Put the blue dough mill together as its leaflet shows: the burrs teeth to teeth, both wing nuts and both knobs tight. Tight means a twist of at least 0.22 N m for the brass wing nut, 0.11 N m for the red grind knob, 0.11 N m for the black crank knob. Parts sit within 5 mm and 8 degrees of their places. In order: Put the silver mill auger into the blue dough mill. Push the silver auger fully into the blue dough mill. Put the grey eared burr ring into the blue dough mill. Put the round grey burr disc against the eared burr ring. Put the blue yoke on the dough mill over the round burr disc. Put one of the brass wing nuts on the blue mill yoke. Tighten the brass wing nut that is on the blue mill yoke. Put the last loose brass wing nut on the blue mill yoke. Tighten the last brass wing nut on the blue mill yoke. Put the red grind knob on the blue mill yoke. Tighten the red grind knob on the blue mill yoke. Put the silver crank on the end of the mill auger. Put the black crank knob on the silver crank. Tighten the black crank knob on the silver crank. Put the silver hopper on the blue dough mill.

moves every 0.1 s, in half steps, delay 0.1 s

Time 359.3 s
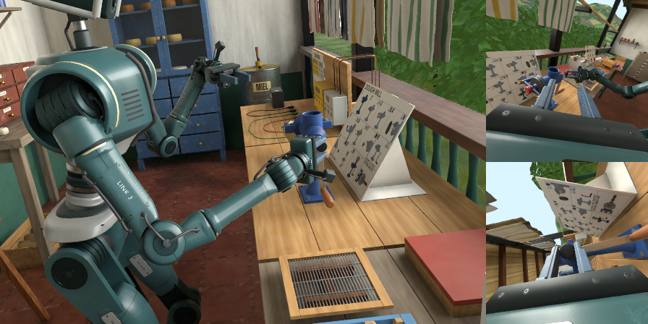C519 R546592528559501581500600499028e450604447 L498552596559515421420500440043e423601617

R499500509
R501502508
hold
hold
hold
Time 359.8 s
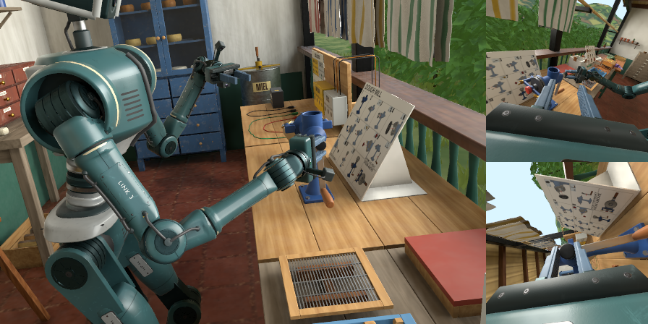C519 R546592530559501581500600499028e450604448 L498552596559515421420500440043e423601617

R501502502
R499502504
R501502508
R500502513
R499502511
R499502511
hold
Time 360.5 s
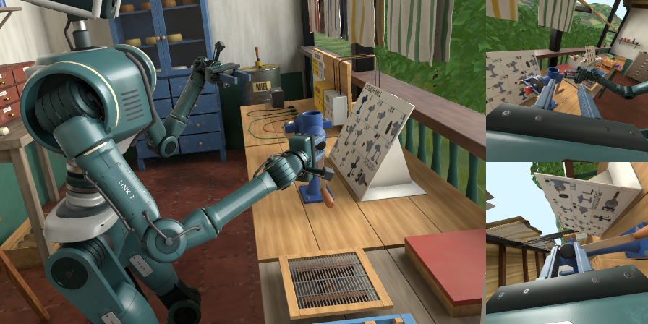C519 R546592531559501581500600499028e450604449 L498552596559515421420500440043e423601617

hold
hold
R499502504500500500514
R499502504500500500511
hold
